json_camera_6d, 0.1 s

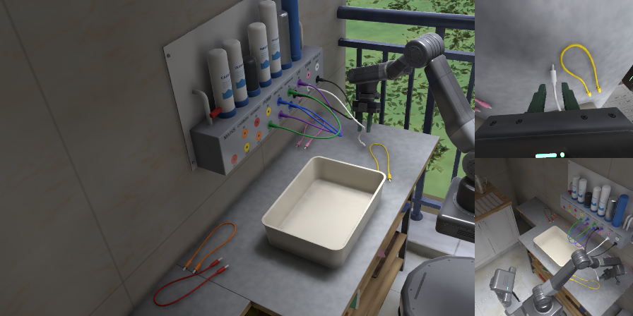R 545 -124 1960, -4 98 17, 77 14 -62, 28. Base. Camera 1992, -13 -80 -58
{"arm": {"position": [0.545, -0.124, 1.960], "rotation": [0.635, -0.108, 0.765, 0.771, 0.138, -0.621], "gripper": 0.028}, "base": [0.000, 0.000, 0.000]}

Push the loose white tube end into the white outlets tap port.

{"arm": {"position": [0.545, -0.118, 1.961], "rotation": [0.635, -0.111, 0.764, 0.771, 0.142, -0.620], "gripper": 0.028}, "base": [0.000, 0.000, 0.000]}
